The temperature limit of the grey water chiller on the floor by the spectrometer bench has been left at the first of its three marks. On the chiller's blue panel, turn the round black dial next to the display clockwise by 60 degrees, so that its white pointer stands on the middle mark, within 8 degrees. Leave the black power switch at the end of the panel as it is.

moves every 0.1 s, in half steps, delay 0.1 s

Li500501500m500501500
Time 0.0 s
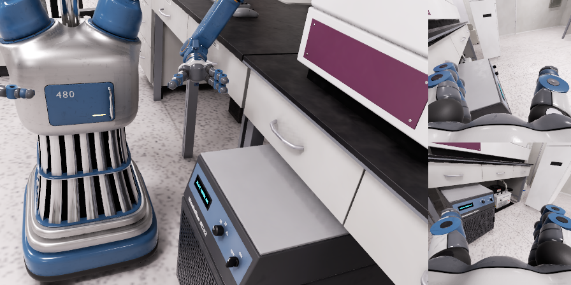C532 R393598437591507460460496408115t500428616i515570617m485570617e312524449 L501600494511507401401505489115t500572616i515429617m485429617e526527565

L501500494506502501500t500495500i500506500m500506500
L502502486514504502500t500488500i500512500m500512500
L503502475523508500500t500488500i500511500m500511500
L503506468530510502500t500490499i500511499m500511499
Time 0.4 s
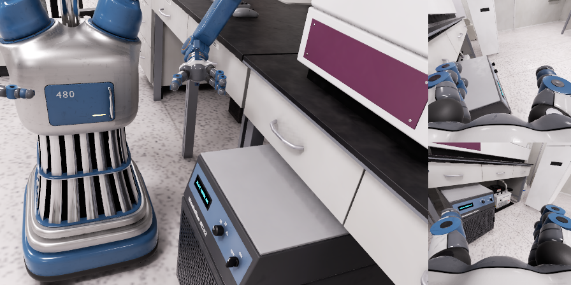C532 R393598437591507460460496408115t500428616i515570617m485570617e312524449 L502600492509514401400505492104t500565617i515438618m485438618e526524563

L505508464534512502500t500490499i500511499m500511499
L504510462536514500500t500489500i500511500m500511500
L501514459534516502500t500488500i500512500m500512500
L500516457534518502500t500488500i500512500m500512500
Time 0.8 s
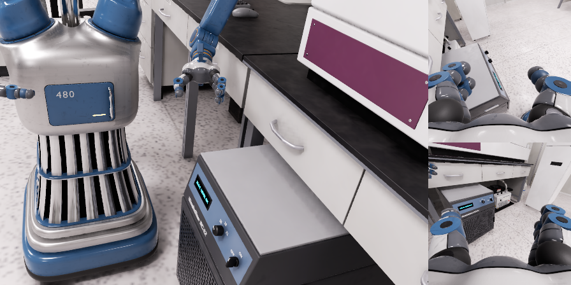C532 R393598437591507460460496408115t500428616i515570617m485570617e312524449 L502602483499539408400504503080t500553616i515450617m485450617e523509551

L500518457534518502500t500488500i500512500m500512500
L498520458533520500500t500488500i500512500m500512500
L497524457532522498500t500496500i500502500m500502500
L495528454529524498500t500493499i500505499m500505499
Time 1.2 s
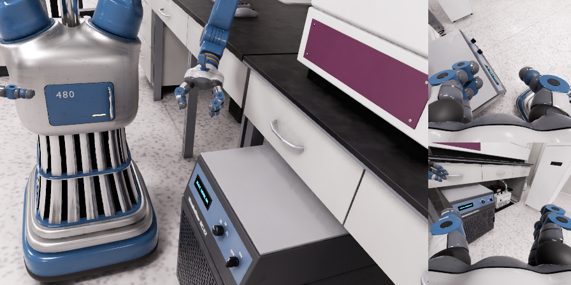C532 R393598437591507460460496408115t500428616i515570617m485570617e312524449 L502607474485560422402501519054t500539616i515462618m485462618e519501539

L492532450528526497500t500497500i500503500m500503500
L494534449525528493500t500496499i500503499m500503499
L494538446524528489500t500489497i500509498m500509498
L493542445521528484500t500499500i500501500m500501500
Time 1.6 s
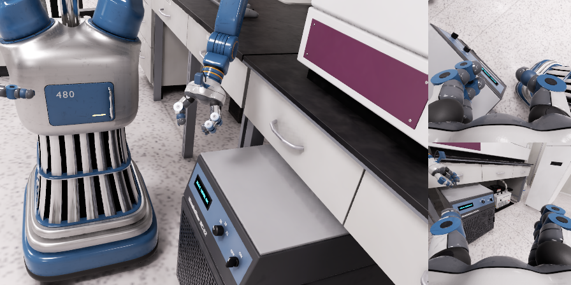C532 R393598437591507460460496408115t500428616i515570617m485570617e312524449 L501614462473575440408498539047t500535616i515465617m485465617e519502528

L490546445515526481500t500494498i500505499m500505499
L490548445512524476500t500503501i500499501m500499501
L489548450508522471500t500502501
L492544456504518469500i500499501m500499501e541584514
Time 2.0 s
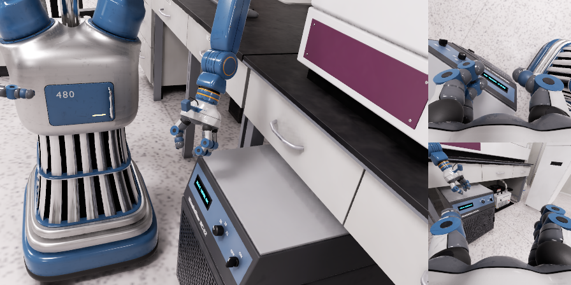C532 R393598437591507460460496408115t500428616i515570617m485570617e312524449 L499625449476586454418507557040t500531615i515469617m485469617e516508510

L496540462503512468500e539592518
L500534460498508464500e526584508
L496532462496508462500e510576487
L499532466496504462500e499564473
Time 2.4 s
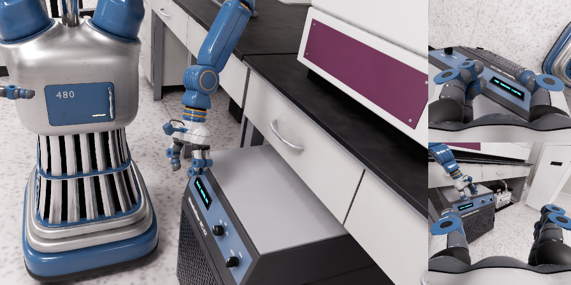C532 R393598437591507460460496408115t500428616i515570617m485570617e312524449 L498634441495590457428526564043t500533616i515468617m485468617e523526512

L500530470496502462500e492558466
L498528474496500462500e485554461
L499526478496498462500e480550455
L500524477496498462500e472544451
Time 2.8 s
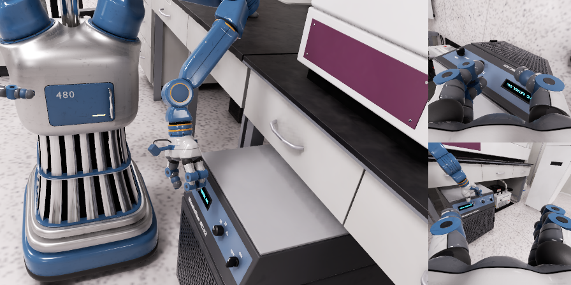C532 R393598437591507460460496408115t500428616i515570617m485570617e312524449 L498641434520587455439547564043t500533616i515468617m485468617e522539504

L501524479498496461500e469542450
L501524482498494461500
L505522484496494462500
L505520484498494464500
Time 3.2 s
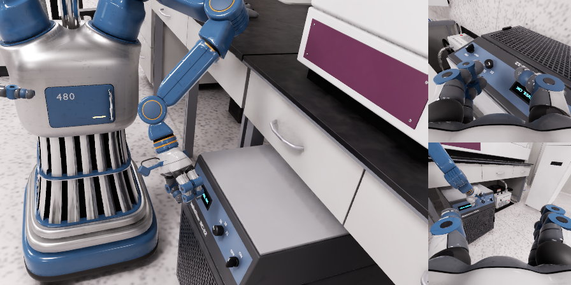C532 R393598437591507460460496408115t500428616i515570617m485570617e313524449 L499646429546576454454564561043t500533616i515468617m485468617e515549493

L505520484499492463500
L508518484498490461500
L509516486498488464500
L509516486498488464500e444554473
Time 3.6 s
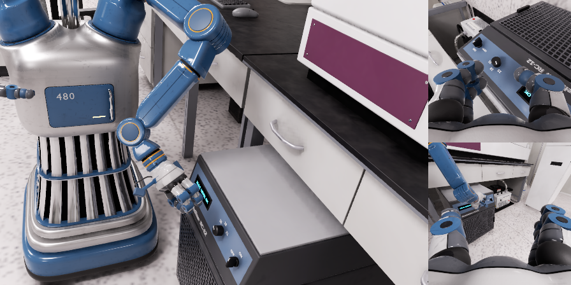C532 R393598437591507460460496408115t500428616i515570617m485570617e313524449 L500650425568559457470576558043t500533616i515468617m485468617e504559482

L509512488498490468500
L507508492499494478500
L503506498500496487500
L503502500500498493500
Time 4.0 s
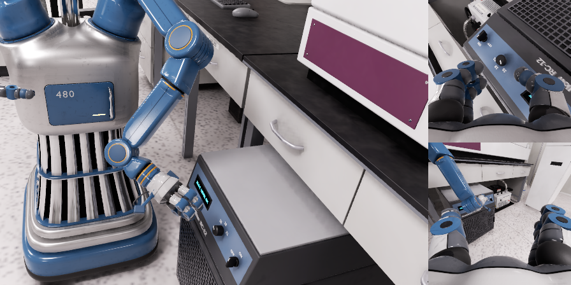C532 R393598437591507460460496408115t500428616i515570617m485570617e312524448 L502652422581544462482581555043t500533616i515468617m485468617e494568477

hold
hold
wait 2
L521512489
L541526478500498500500
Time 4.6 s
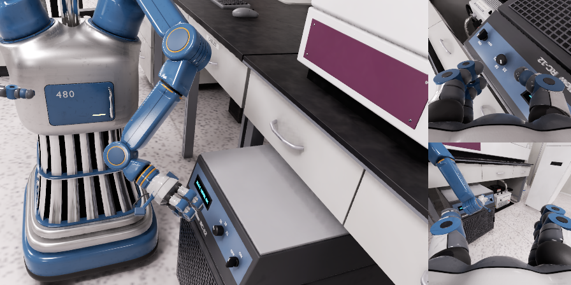C532 R393598437591507460460496408115t500428616i515570617m485570617e312524449 L502653422582542462484582555043t500533616i515468617m485468617e492570477

L547530476
L544526479500500500500
L535518483
L526514488
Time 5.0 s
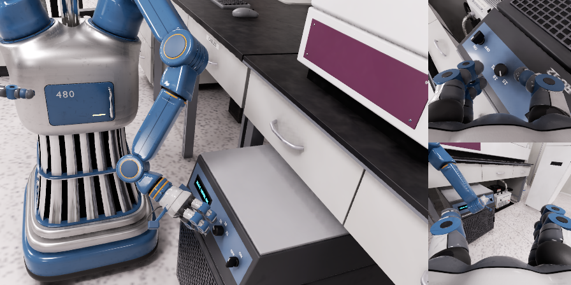C532 R393598437591507460460496408115t500428616i515570617m485570617e312524449 L512659417583542463483582555043t500533616i515468617m485468617e491574478

L517508492
L510504497
L504502499
hold
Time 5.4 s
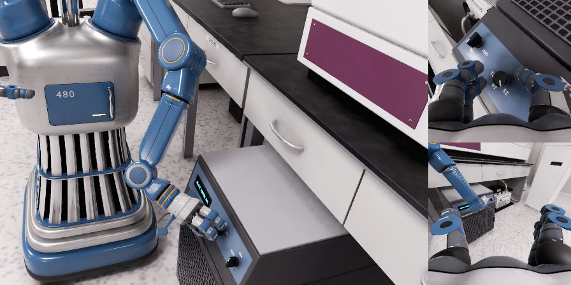C532 R393598437591507460460496408115t500428616i515570617m485570617e312524449 L517661415583542463483582555043t500533616i515468617m485468617e490576478

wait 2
Lt500495500i500505500m500505500
Lt500489500i500511500m500511500
Lt500488500i500512500m500512500
Lt500488500i500512500m500512500
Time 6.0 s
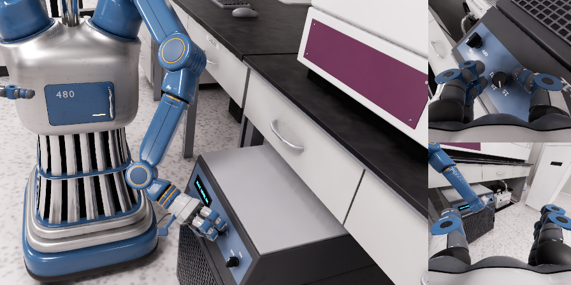C532 R393598437591507460460496408115t500428616i515570617m485570617e312524448 L517661415583542463483582555036t500530616i515471618m485471618e490576478

Lt500495498i500505498m500505498
Lt500499500i500502500m500502500
Lt500497499i500502499m500503499
Lt500491496i500507498m500508497
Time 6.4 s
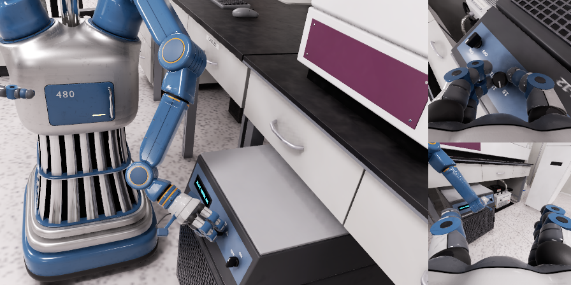C532 R393598437591507460460496408115t500428616i515570617m485570617e312524448 L517661415583542463483582555020t500522616i515480617m485479617e490576478

Lt500485492i500512495m500513494
Lt500484490i500512493m500514492
L500498500504502502500t500486492i500508495m501514493
L500496500514504505500t500488493i500503498m501513493
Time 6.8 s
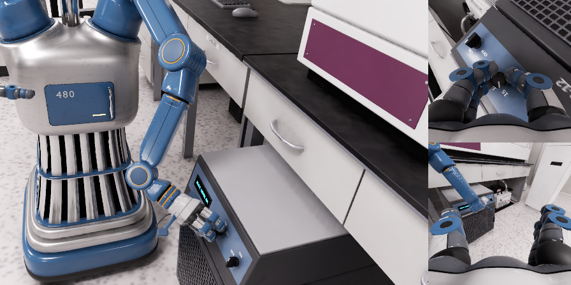C532 R393598437591507460460496408115t500428616i515570617m485570617e312524449 L517661415583542463483582555011t500519615i515490612m484480617e490576478

L500496500522506509500t500489494i500499501m501513494
L500496500526508511500m501512494
L500496500529508511500
L500496500531508511500t500490495
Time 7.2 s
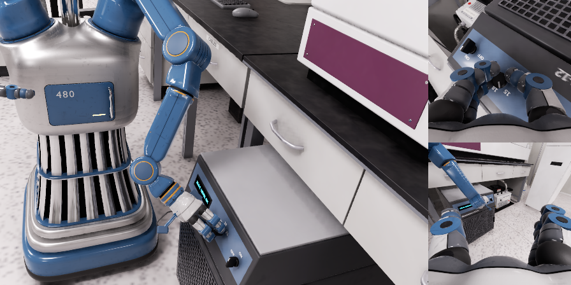C532 R393598437591507460460496408115t500428616i515570617m485570617e312524449 L517661416577554466482570569011t500519615i515491612m484480617e492572478

L500496500531508511500i500499501m501511495e513478500
L500496500530508512500
L500496500530508512500i500499501
L502496499531508511500t500491495i500499501
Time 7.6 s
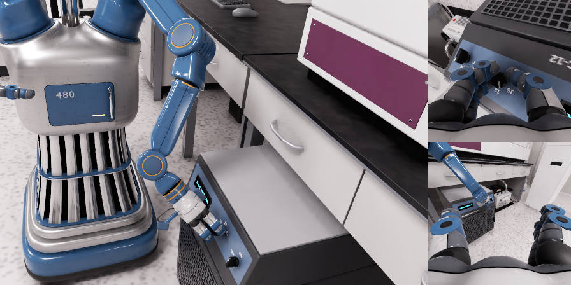C532 R393598437591507460460496408115t500428616i515570617m485570617e312524449 L517661416570567476481550585012t500519615i515490613m484480618e495567477

L502496499531508511500m502510495
L502496499530508512500i500499500
L502496499530508512500t500492496
L502496499531508511500
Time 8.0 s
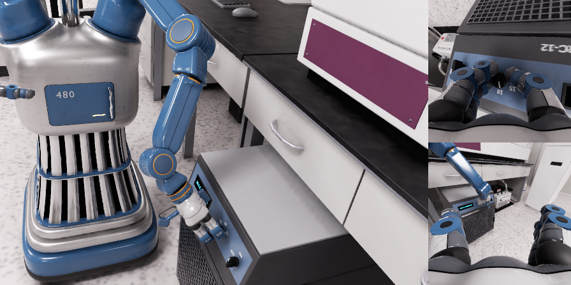C532 R393598437591507460460496408115t500428616i515570617m485570617e312524449 L517661416562578489484527595012t500519615i515490613m484480617e494564476

L502498499531508511500i500499501
L502498499531508511500
L502498499529508511500t500491495i500499500
L500498500522506509500
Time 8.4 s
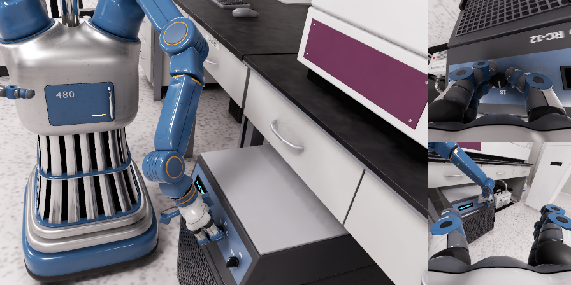C532 R393598437591507460460496408115t500428616i515570617m485570617e312524449 L517661416554584504488503599013t500520616i515489614m484480617e491566474

L500498500515504506500
hold
Lt500490495i500501500
Lm502511495
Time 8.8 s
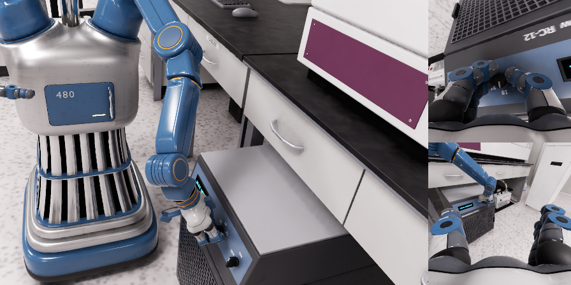C532 R393598437591507460460496408115t500428616i515570617m485570617e312524449 L517661416551585510491494599013t500520615i515489613m484480617e487569473

hold
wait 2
L500500500
hold
Lt500494497m501507497
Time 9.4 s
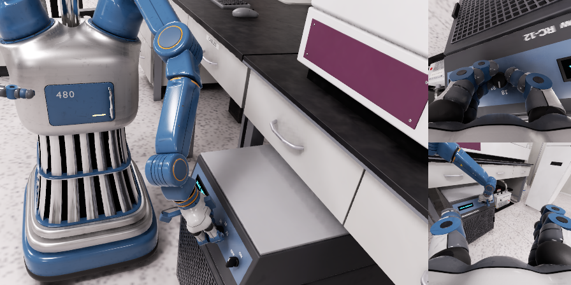C532 R393598437591507460460496408115t500428616i515570617m485570617e312524449 L517661416551585510491494599012t500520615i515489613m484480617e487569473

Lt500499500m500501500
Lt500501500i500499500m500499500
Lt500502500i500498500m500498500
Lt500502499i500497500
Lt500502500i500496501m500497500
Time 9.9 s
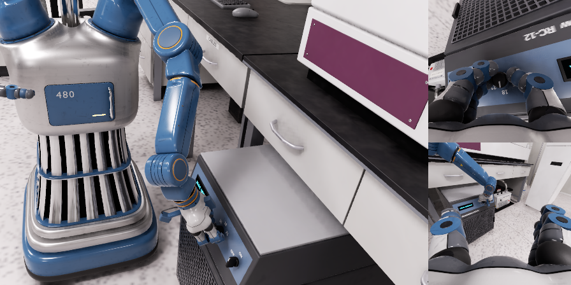C532 R393598437591507460460496408115t500428616i515570617m485570617e312524449 L517660416551585510491494599016t500522616i515489613m484478618e487569473

Lt500507500i500489502m501493500
Lt500513500i500483503m501490500
Lt500510500i500484503
Li500488502
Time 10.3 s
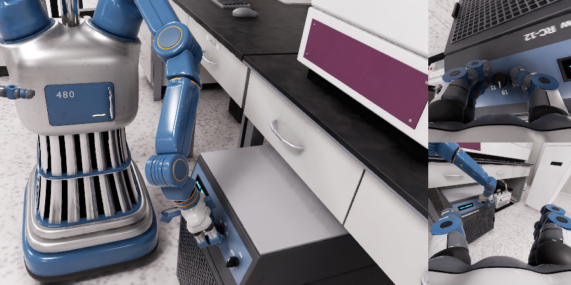C532 R393598437591507460460496408115t500428616i515570617m485570617e312524449 L517661416551585510491494599032t500530616i515478615m485472618e487569473

hold
Li500496501
L497494500
L490480497
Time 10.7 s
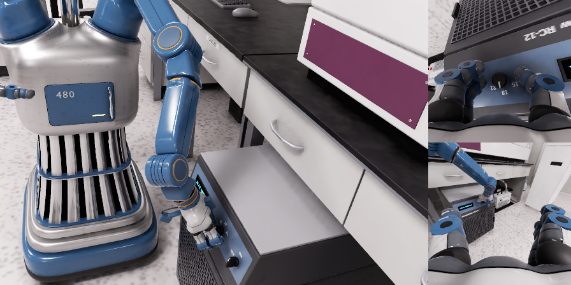C532 R393598437591507460460496408115t500428616i515570617m485570617e312524449 L517661416551585510491494599043t500534616i515469617m485468618e487569473

L481464495
L468446494
L460434493
L457428493
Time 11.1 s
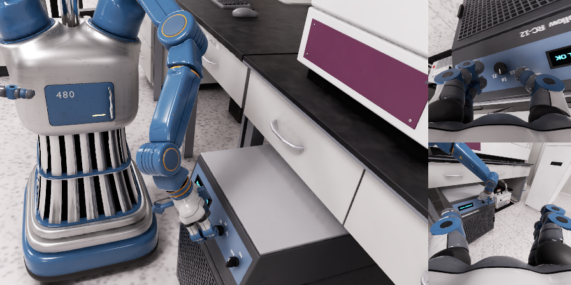C532 R393598437591507460460496408115t500428616i515570617m485570617e312524449 L511651415551585510491494599043t500534616i515468617m485468618e490562472

L458430492
L467444493
L478464497
L490484500
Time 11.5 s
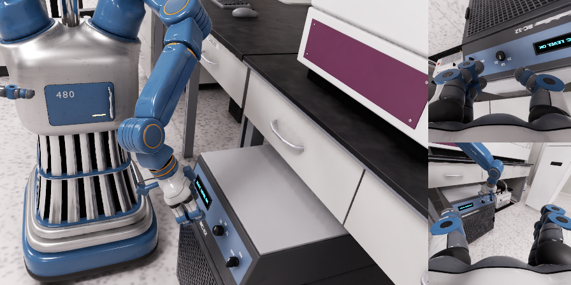C532 R393598437591507460460496408115t500428616i515570617m485570617e312524449 L503638413551585510491494599043t500534616i515468617m485468618e491550471

L497496500
hold
hold
hold
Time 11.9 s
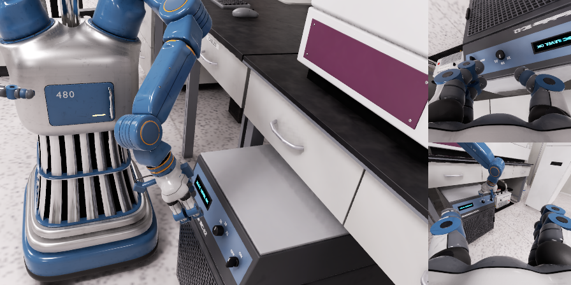C532 R393598437591507460460496408115t500428616i515570617m485570617e312524449 L502637413551585510491493599043t500534616i515468617m485468618e491549471

hold
hold
hold
hold
hold
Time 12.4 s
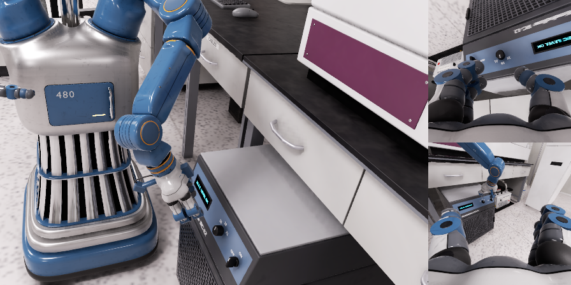C532 R393598437591507460460496408115t500428616i515570617m485570617e312524449 L502637413551585510491493599043t500534616i515468617m485468618e491549471

hold
hold
hold
hold
hold
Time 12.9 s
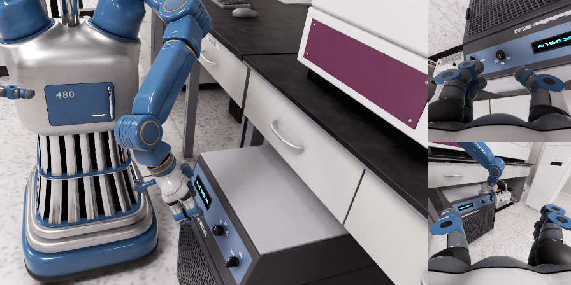C532 R393598437591507460460496408115t500428616i515570617m485570617e312524449 L502637413551585510491493599043t500534616i515468617m485468618e491549471

done
